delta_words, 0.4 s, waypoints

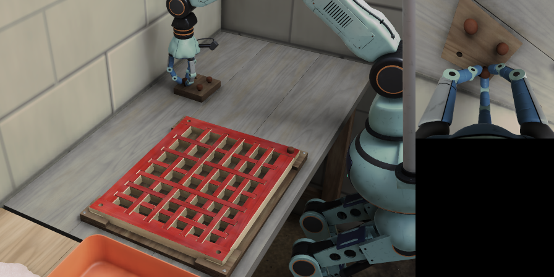R -71 844 1512, 0 100 0, -48 1 -88, 13, tips 0 -14 146, 13 8 146, -13 8 146. Base. Camera 889, 0 58 82, 100 0 0

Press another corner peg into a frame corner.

R up 39 near 3 ccw 1 close 13t500514493i482490489m518490489 B500500500
